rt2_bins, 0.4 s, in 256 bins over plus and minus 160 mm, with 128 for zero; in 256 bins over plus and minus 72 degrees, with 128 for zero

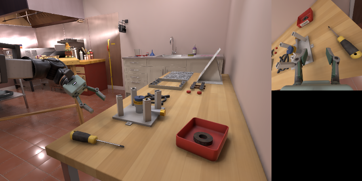R 650 -126 106, 11 -80 -58, -84 24 -49, 58. Base. Camera 239 -508 311, 85 44 -28, 44 -90 -4

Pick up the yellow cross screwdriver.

0 77 160 105 89 163 135 101 128 128 128
